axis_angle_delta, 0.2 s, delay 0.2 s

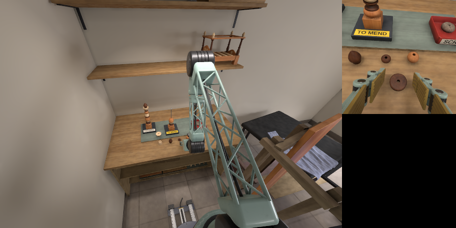R 675 -89 61, 64 -9 -76, -14 -99 0, 69. Base. Camera 64 191 934, 76 -17 -63, -22 -98 0

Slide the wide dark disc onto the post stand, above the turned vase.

position: 0.0 -0.1 -0.4; rotation: -0.43 0.76 -0.49 0.2
base: 0.0 0.0 0.0
